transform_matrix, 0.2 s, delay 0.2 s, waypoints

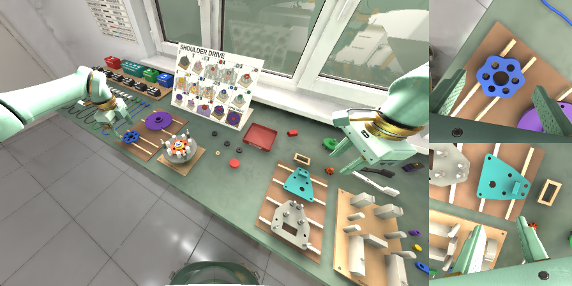R 409 -333 173, -1 0 -100, 100 0 -1, 40. L 633 379 61, -1 0 -100, 100 -9 -1, 86. Base. Head 0 51. Camera 212 0 495, 63 0 -78, 0 -100 0
right matrix: 0.003 1.000 -0.011 0.409 1.000 -0.003 0.000 -0.333 0.000 -0.011 -1.000 0.173; gripper: 0.040
left matrix: 0.094 0.996 -0.006 0.633 0.996 -0.094 0.002 0.379 0.002 -0.006 -1.000 0.061; gripper: 0.086
base: 0.000 0.000 0.000
head: 0.000 0.891

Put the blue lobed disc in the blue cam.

right matrix: 0.002 1.000 -0.007 0.408 1.000 -0.002 -0.001 -0.332 -0.001 -0.007 -1.000 0.173
left matrix: 0.088 0.996 -0.003 0.633 0.996 -0.088 0.002 0.380 0.001 -0.003 -1.000 0.058
